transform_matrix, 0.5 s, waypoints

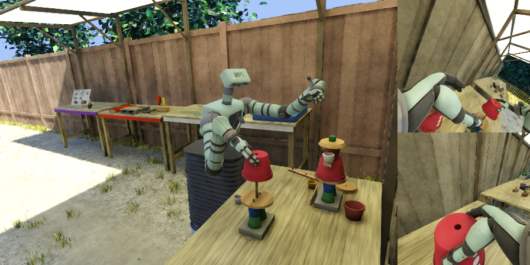R 504 -564 322, 62 34 -71, 48 -88 0, 81, tips 13 -11 103, 18 89 104, 4 89 105. L 608 -120 479, -48 -84 -26, -87 50 0, 66, tips 13 0 104, 18 -78 105, 3 -78 105. Base. Camera 887 -1480 728, -56 78 -28, 83 56 -8
right matrix: 0.624 0.475 0.621 0.504 0.335 -0.880 0.337 -0.564 0.706 -0.002 -0.708 0.322; gripper: 0.081; thumb: 0.013 -0.011 0.103; index: 0.018 0.089 0.104; middle: 0.004 0.089 0.105
left matrix: -0.132 -0.867 -0.481 0.608 -0.227 0.499 -0.836 -0.120 0.965 -0.001 -0.263 0.479; gripper: 0.066; thumb: 0.013 0.000 0.104; index: 0.018 -0.078 0.105; middle: 0.003 -0.078 0.105
base: 0.000 0.000 0.000

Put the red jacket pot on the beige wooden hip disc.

right matrix: 0.618 0.475 0.626 0.503 0.329 -0.880 0.343 -0.569 0.714 -0.006 -0.700 0.308; gripper: 0.073; thumb: 0.012 0.013 0.106; index: 0.018 0.068 0.108; middle: 0.004 0.074 0.106
left matrix: -0.134 -0.867 -0.481 0.608 -0.227 0.499 -0.836 -0.120 0.965 -0.003 -0.264 0.479; middle: 0.003 -0.079 0.105
